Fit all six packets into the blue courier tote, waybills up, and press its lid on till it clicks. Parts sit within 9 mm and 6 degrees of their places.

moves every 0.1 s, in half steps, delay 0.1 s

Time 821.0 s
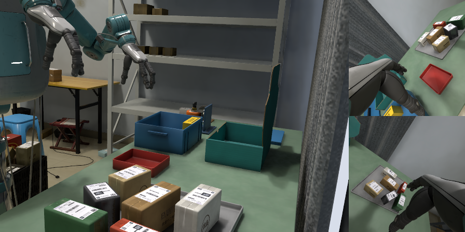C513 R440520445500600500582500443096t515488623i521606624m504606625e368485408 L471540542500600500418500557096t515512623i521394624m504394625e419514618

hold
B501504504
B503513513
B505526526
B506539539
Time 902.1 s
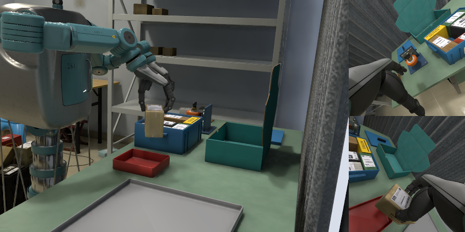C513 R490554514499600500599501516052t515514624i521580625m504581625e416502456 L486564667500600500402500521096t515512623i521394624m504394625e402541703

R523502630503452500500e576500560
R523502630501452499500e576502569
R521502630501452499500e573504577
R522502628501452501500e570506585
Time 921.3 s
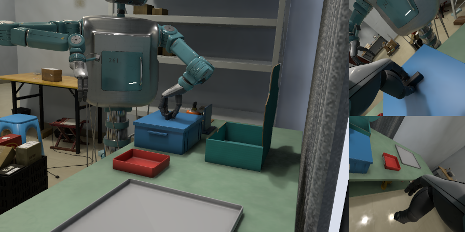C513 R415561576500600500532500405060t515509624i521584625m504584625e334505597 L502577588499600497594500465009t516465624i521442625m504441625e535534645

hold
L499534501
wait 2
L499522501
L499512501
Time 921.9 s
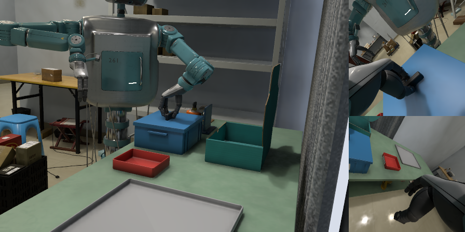C513 R415561576500600500532500405060t515509624i521584625m504584625e334505597 L502578588500600497594499465009t516465624i521442625m504441625e535534645

L499502501
L499496501
L499492501
L500492500
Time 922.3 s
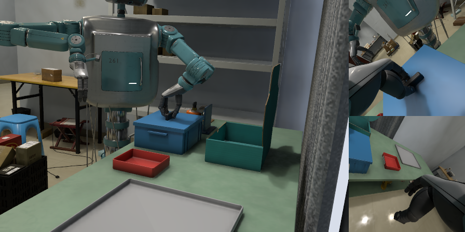C513 R415561576500600500532500405060t515509624i521584625m504584625e334505597 L502577588500600498594500465009t515466624i521442625m504441625e535534645

L499492499
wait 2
L499496501t501493498i500504499m500502499
L499494501t500500499i500501500m500501500
L499480501t500501500i500499500m500499500
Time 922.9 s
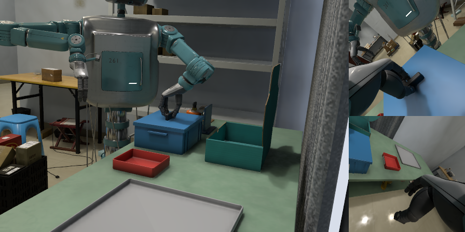C513 R415561576500600500532500405060t515509624i521584625m504584625e334505597 L502577588499600498594500465010t516466624i521441625m504441625e535534645

L499460501t500501500i500498500m500498500
L497432506t500501500i500497500m500497500
L491408514t500502500i500497500m500496500e526456498
L480402532t500508500i500491500m500492500e536454507
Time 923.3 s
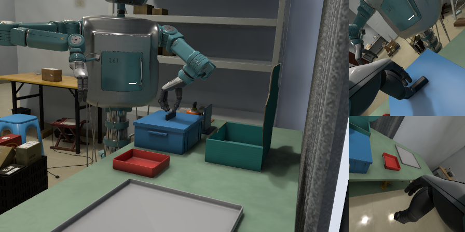C513 R415561576500600500531500405060t515509624i521584625m504584625e334505597 L501569588499600498594500465014t515468625i521439625m504439625e536532644

L471414548t500512500i500487500m500488500e539458516
L469440547i500490500e528474515
L477464531
L488486516i500498500
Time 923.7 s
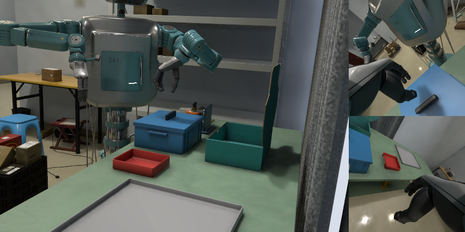C513 R415561576500600500532500405060t515509624i521584625m504584625e334505597 L496551596500600498594499465036t515479625i521428625m504428625e543523646

hold
hold
hold
hold
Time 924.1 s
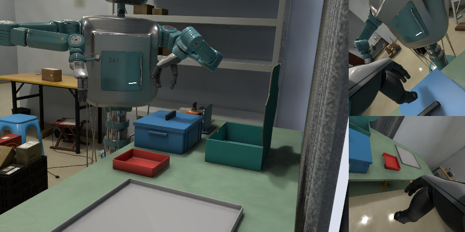C513 R415561576500600500532500405060t515509624i521584625m504584625e334505597 L495549598499600498594500465040t515481625i521426625m504426625e544523647

hold
hold
hold
hold
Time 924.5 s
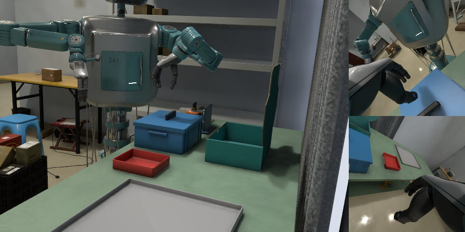C513 R415561576500600500532500405060t515509624i521584625m504584625e334505597 L495549598499600498594500465040t515481625i521426625m504426625e544523647

hold
hold
hold
hold
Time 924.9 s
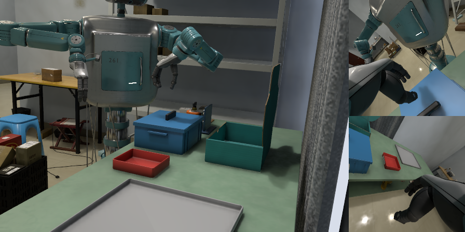C513 R415561576500600500532500405060t515509624i521584625m504584625e334505597 L495549598499600498594500465040t515481625i521426625m504426625e544523647

done
